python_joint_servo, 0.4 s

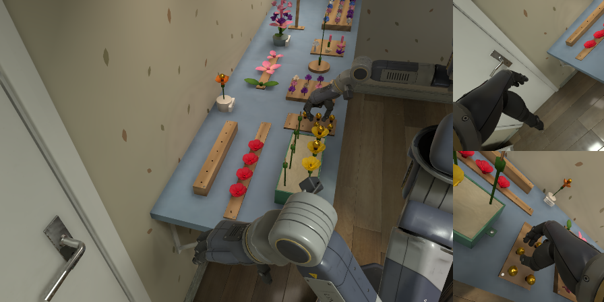R joints 89 53 -99 97 55 -50 -4, 463 -332 61, 0 0 -100, 97 25 0, 28, tips 15 25 124, 24 68 125, 6 68 125, -10 40 66, -22 39 59. L joints 90 52 -37 119 67 -111 -4, 334 421 303, 0 0 -100, -100 0 0, 96, tips 15 12 123, 21 -106 124, 4 -106 125, -13 -107 122, -28 -104 102. Torso joints 589. Base. Camera 148 676 872, 43 -59 -69, -84 -54 -6
right.servo_j([1.550, 0.923, -1.720, 1.685, 0.953, -0.877, -0.070])
right.gripper.move(0.028)
right.move_thumb(0.015, 0.025, 0.124)
right.move_index(0.024, 0.068, 0.125)
right.move_middle(0.006, 0.068, 0.125)
right.move_ring(-0.010, 0.040, 0.066)
right.move_little(-0.022, 0.039, 0.059)
left.servo_j([1.571, 0.903, -0.639, 2.069, 1.167, -1.943, -0.068])
left.gripper.move(0.096)
left.move_thumb(0.015, 0.012, 0.123)
left.move_index(0.021, -0.106, 0.124)
left.move_middle(0.004, -0.106, 0.125)
left.move_ring(-0.013, -0.107, 0.122)
left.move_little(-0.028, -0.104, 0.102)
torso.move(0.589)
base.move(0.000, 0.000, 0.000)

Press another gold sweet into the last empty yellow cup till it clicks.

right.servo_j([1.554, 0.896, -1.742, 1.650, 0.940, -0.844, -0.094])
right.move_ring(-0.010, 0.041, 0.065)
right.move_little(-0.021, 0.039, 0.059)
